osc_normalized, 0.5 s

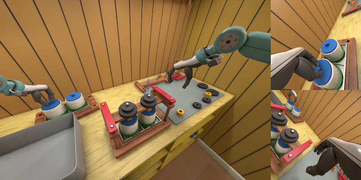R 535 -269 245, 0 0 -100, 83 56 -1, 55, tips 15 12 125, 21 81 126, 4 82 126. L 614 406 136, 3 -1 -100, -99 15 -3, 15, tips 15 -30 124, 21 -61 125, 4 -59 125. Base. Head -8 36. Camera 188 -12 478, 80 -11 -59, -14 -99 0

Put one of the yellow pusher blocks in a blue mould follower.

[-0.043, -0.276, -0.608, 0.000, 0.002, 0.279, -0.15, 0.000, 0.000, 0.000, 0.000, 0.000, 0.000, 0.000, 0.000, 0.000, -0.198, -0.147, 0.405, 0.014, 0.010, 0.014, 0.25, -0.001, 0.059, 0.000, 0.000, -0.074, 0.000, 0.000, -0.084, 0.000, 0.000, 0.000, 0.000, 0.000, 0.000]
